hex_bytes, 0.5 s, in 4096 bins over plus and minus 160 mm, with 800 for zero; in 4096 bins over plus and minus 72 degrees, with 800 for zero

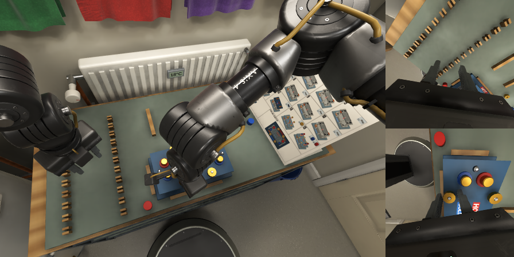R 35 539 120, 0 100 0, -55 0 84, 36. L -218 485 151, 0 100 0, 59 0 81, 46. Base. Camera 638, 10 87 48, 99 -12 0

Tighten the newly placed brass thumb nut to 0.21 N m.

8057F87FF8067FF1B8ABE800800800800800800957800800800
